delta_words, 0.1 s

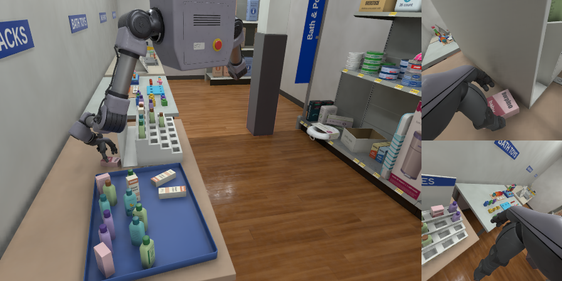R -139 274 1614, 0 100 0, -62 0 78, 96, tips 15 -12 123, 26 105 124, 5 106 125, -16 106 122, -40 102 103. L -504 692 1192, 31 95 -3, -10 0 -99, 70, tips 15 -4 124, 24 -89 125, 5 -89 125, -11 -40 66, -27 -38 59. Base. Camera 742, 1 44 90, 100 -3 0

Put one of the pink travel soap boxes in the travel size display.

R right 0 L down 4 close 1t500498500i500501500m500501500r500500500l500500500 B500500500
